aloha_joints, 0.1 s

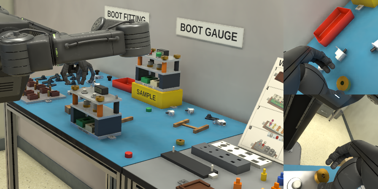R joints 98 21 -95 104 131 -72 -72, 348 34 156, 0 0 -100, -84 54 0, 34, tips 12 16 105, 20 62 105, 6 63 105, -8 34 56, -18 33 50. L joints 102 66 -123 85 78 -34 30, 585 426 43, 0 0 -100, -100 -3 0, 42, tips 12 -12 104, 19 -66 105, 5 -67 105, -8 -34 55, -18 -33 50. Torso joints 653. Base. Camera -338 -1383 549, 54 80 -27, 83 -55 4
[1.773, 1.160, -2.147, 1.485, 1.358, -0.587, 0.528, 0.52, 0.012, -0.012, 0.104, 0.019, -0.066, 0.105, 0.005, -0.067, 0.105, -0.008, -0.034, 0.055, -0.018, -0.033, 0.050, 1.705, 0.363, -1.655, 1.807, 2.291, -1.263, -1.254, 0.42, 0.012, 0.016, 0.105, 0.020, 0.062, 0.105, 0.006, 0.063, 0.105, -0.008, 0.034, 0.056, -0.018, 0.033, 0.050, 0.653, 0.000, 0.000, 0.000]

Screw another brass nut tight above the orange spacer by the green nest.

[1.773, 1.161, -2.147, 1.486, 1.359, -0.587, 0.528, 0.52, 0.012, -0.012, 0.104, 0.019, -0.067, 0.105, 0.005, -0.067, 0.105, -0.008, -0.034, 0.055, -0.018, -0.033, 0.049, 1.794, 0.207, -1.774, 1.664, 2.424, -1.450, -1.697, 0.42, 0.012, 0.016, 0.105, 0.020, 0.062, 0.105, 0.006, 0.063, 0.105, -0.008, 0.034, 0.056, -0.018, 0.033, 0.050, 0.653, 0.000, 0.000, 0.000]
